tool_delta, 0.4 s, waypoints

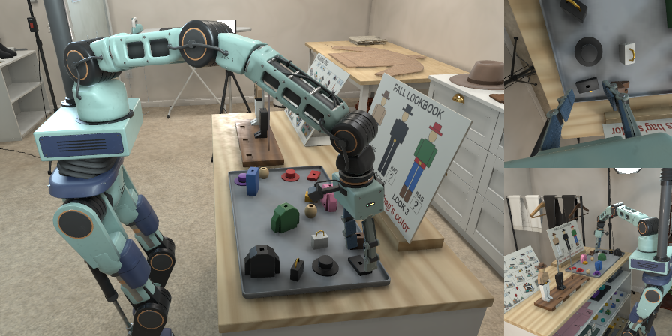R 223 535 660, 16 99 5, -28 0 96, 66. Base. Camera 586, -1 45 89, 100 2 0

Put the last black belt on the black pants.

R504500517500500499500 B500500500
